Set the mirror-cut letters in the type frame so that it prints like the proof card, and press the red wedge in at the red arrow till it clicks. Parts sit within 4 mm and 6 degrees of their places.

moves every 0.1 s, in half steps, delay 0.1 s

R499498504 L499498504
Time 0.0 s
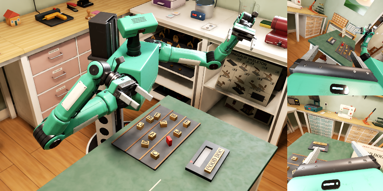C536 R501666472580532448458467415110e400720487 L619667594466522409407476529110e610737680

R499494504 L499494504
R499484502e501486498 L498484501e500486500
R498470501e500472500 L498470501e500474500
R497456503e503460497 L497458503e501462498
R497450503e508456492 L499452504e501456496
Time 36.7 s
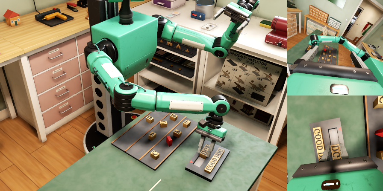C536 R562732472478592467417500556041e481678500 L592632573436522426423476559110e612701656

hold
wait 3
R499490502
R497476503
R494454509500498500500
R485440517500494500500
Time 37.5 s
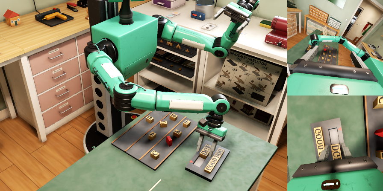C536 R562730472479592467417501556043e481678500 L592632573436522426423476559110e612701656

R469448537500484500500
R450464561500474500500
R433484581500466500500
R424492591502462501500
R420498598502460501500
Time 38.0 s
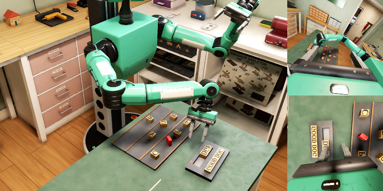C536 R552719484485592464409501541043e468673495 L592632573436522426423476559110e612701656

R419500600502458501500
R419502600503458503500e437498489
R422504599503460503500e446496494
R428506590502464501500
R440508577502470501500
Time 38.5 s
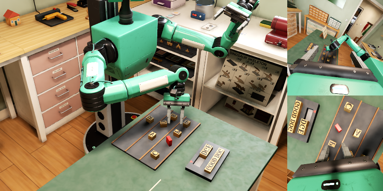C536 R532720510499592461400501505043e449672491 L591632573436522426423476559110e612702656

R459506551503480503500
R478504527503488503500
R491502512
hold
hold
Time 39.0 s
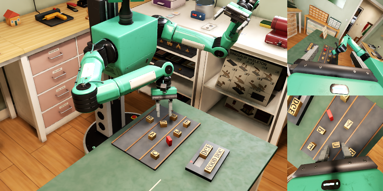C536 R522722521505593463401500488043e443673491 L592632573436522426423476559110e612702656

hold
hold
R498510499
R498522499
R496530499
R498534501
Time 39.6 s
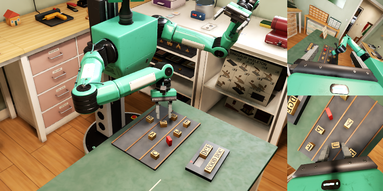C536 R522725521504593463401500488043e443675491 L592632573436522426423476559110e612702656

R498530501498500499500
R498524501
R499516502
R499508502
R499502502
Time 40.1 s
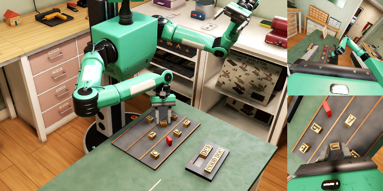C536 R522731521504592462401500488043e443678490 L592632573436522426423476559110e612702656

hold
R499498502500500500476
hold
hold
hold
hold
